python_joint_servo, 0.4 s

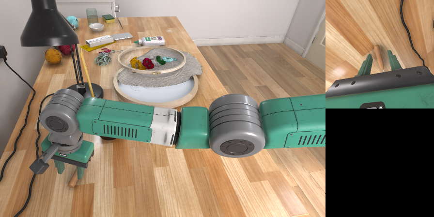R joints 22 65 -15 31 12 -86 -84, 686 -224 53, 16 -7 -99, 93 -34 17, 43. Torso joints 150. Camera 526 176 585, -16 -75 -64, -98 18 4
arm.servo_j([0.381, 1.136, -0.260, 0.548, 0.210, -1.497, -1.467])
arm.gripper.move(0.043)
torso.move(0.150)

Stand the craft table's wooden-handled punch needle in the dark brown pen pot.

arm.servo_j([0.365, 1.157, -0.254, 0.422, 0.214, -1.401, -1.471])
